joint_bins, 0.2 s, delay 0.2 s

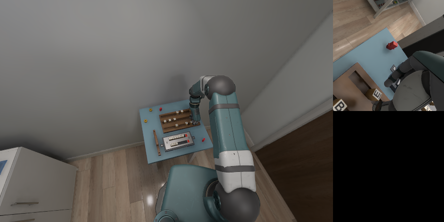R joints -16 65 80 64 161, 519 130 61, 5 22 -97, -84 -52 -16, 19, tips 15 23 124, 16 71 126, 6 43 74. Torso joints 760. Base. Head 14 56. Camera 9 191 899, 54 14 -83, 25 -97 0

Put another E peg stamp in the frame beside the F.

128 133 125 126 128 28 128 130 128 128 125 128 128 128 128 128 128 128 128 128 128
